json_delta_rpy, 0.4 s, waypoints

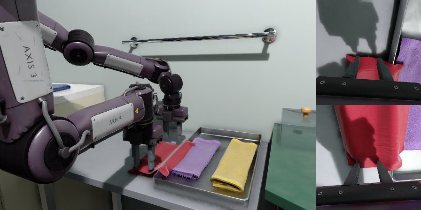R 398 -23 761, -2 -1 -100, 40 -92 0, 40. L 602 71 760, 3 1 -100, 40 -92 0, 40. Base. Camera 41 -560 1104, 60 76 -25, 78 -62 -4

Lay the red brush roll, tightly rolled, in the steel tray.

{"right": {"position": {"x": 6.2, "y": 3.0, "z": -21.4}, "rotation": {"roll": -0.1, "pitch": 0.5, "yaw": 0.0}}, "left": {"position": {"x": -4.7, "y": -2.3, "z": -21.7}, "rotation": {"roll": 0.3, "pitch": -1.1, "yaw": 0.1}}, "base": {"forward": 0.1, "left": 0.0, "turn_left": 0.0}}
